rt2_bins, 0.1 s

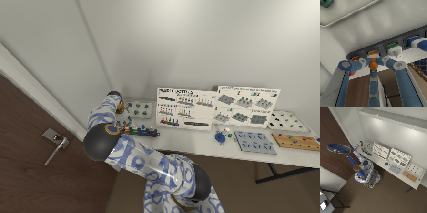R 480 288 874, -1 0 -100, -93 -37 1, 17, tips 0 -17 146, 14 7 146, -15 8 146. Base. Camera 18 135 1507, 67 -14 -73, -20 -98 0

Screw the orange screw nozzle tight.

0 128 127 128 128 128 119 251 128 126 129 130 129 129 126 130 129 128 128 128
